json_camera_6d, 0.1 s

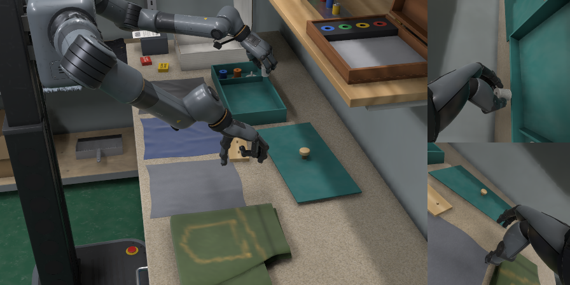R 76 42 1599, 2 85 52, 98 -13 17, 80, tips 17 -2 123, 28 95 125, 6 95 125, -13 40 67. L 180 -268 2124, 34 56 76, -74 -34 58, 22, tips 17 -29 123, 25 -67 124, 6 -68 124, -13 -42 57. Base. Camera 1805, -3 -85 -53
{"right": {"position": [0.076, 0.042, 1.599], "rotation": [-0.210, -0.506, 0.836, 0.977, -0.131, 0.167], "gripper": 0.080, "thumb": [0.017, -0.002, 0.123], "index": [0.028, 0.095, 0.125], "middle": [0.006, 0.095, 0.125], "ring": [-0.013, 0.040, 0.067]}, "left": {"position": [0.180, -0.268, 2.124], "rotation": [-0.581, 0.758, -0.295, -0.740, -0.340, 0.581], "gripper": 0.022, "thumb": [0.017, -0.029, 0.123], "index": [0.025, -0.067, 0.124], "middle": [0.006, -0.068, 0.124], "ring": [-0.013, -0.042, 0.057]}, "base": [0.000, 0.000, 0.000]}

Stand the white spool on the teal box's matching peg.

{"right": {"position": [0.076, 0.042, 1.599], "rotation": [-0.210, -0.506, 0.836, 0.977, -0.131, 0.167], "gripper": 0.080, "thumb": [0.017, -0.002, 0.123], "index": [0.028, 0.095, 0.124], "middle": [0.006, 0.095, 0.125], "ring": [-0.013, 0.040, 0.067]}, "left": {"position": [0.169, -0.286, 2.154], "rotation": [-0.636, 0.724, -0.269, -0.684, -0.367, 0.630], "gripper": 0.008, "thumb": [0.018, -0.039, 0.121], "index": [0.025, -0.063, 0.123], "middle": [0.006, -0.062, 0.122], "ring": [-0.013, -0.041, 0.057]}, "base": [0.000, 0.000, 0.000]}
